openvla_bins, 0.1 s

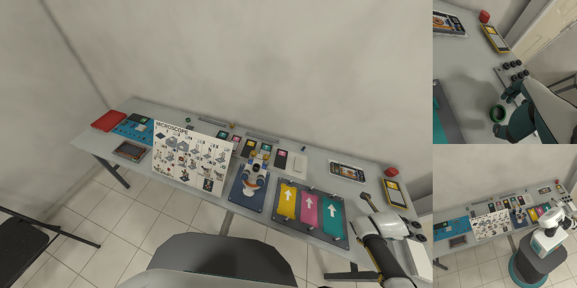R 659 363 675, 0 65 76, 99 -10 8, 50, tips 15 15 124, 24 79 125, 6 79 125, -10 40 66, -22 39 59. Base. Camera 783, 0 -65 -76

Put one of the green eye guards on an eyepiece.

128 131 131 128 128 128 133 128 128 128 128 128 128 128 128 128 128 128 128 128 128 128 128 128 128
